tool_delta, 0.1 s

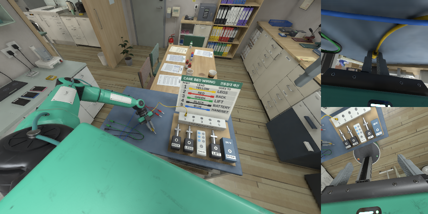R 380 156 174, 0 100 0, 91 0 -41, 110. L -65 729 362, 45 70 -55, 77 0 63, 12. Base. Head 24 52. Camera 744, 0 79 61, 100 0 0

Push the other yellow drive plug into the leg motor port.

R500500500 L498500498500500500488 B500500500 E499500
